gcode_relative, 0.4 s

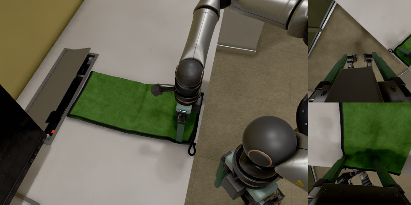R 380 -327 18, 1 0 -100, -70 -72 -1, 80. L 473 -31 213, 0 0 -100, 0 -100 0, 80. Camera 708 74 798, -30 -53 -79, -86 50 0

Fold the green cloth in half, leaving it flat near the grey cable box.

T1 G91 G1 X4.0 Y6.0 Z7.4
